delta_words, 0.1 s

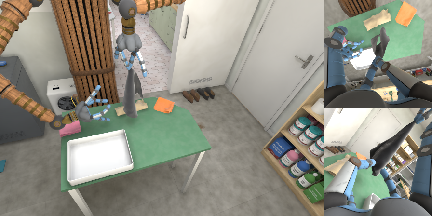R -267 806 811, 85 -9 53, 53 0 -85, 28, tips 0 -24 179, 144 0 160, 0 24 179, -146 0 158. L -124 558 876, 0 100 -1, 66 0 75, 0, tips 0 0 179, 116 0 177, -5 -13 184, -115 0 177. Base. Camera 1860, 7 70 71, 100 -9 0

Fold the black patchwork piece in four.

R right 2 up 2 near 3 open 1t500500500i503500497m500500500r500500500 L left 1 away 4 tipaway 1 cw 7t500484490i500500500m505534479r500500500
